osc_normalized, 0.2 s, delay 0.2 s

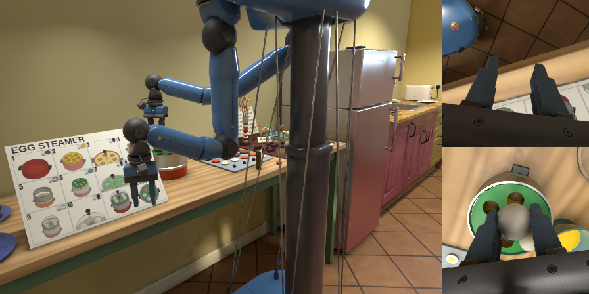R 461 284 209, -1 6 -100, 82 57 2, 37. L 120 517 80, 0 0 -100, 50 86 0, 41. Base. Camera -644 828 446, 75 -61 -25, -64 -76 -5

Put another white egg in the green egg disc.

[0.000, 0.000, 0.000, 0.000, 0.000, 0.000, 0.29, 0.000, 0.000, 0.000, 0.000, 0.000, 0.000, 0.12, 0.000, 0.000, 0.000]
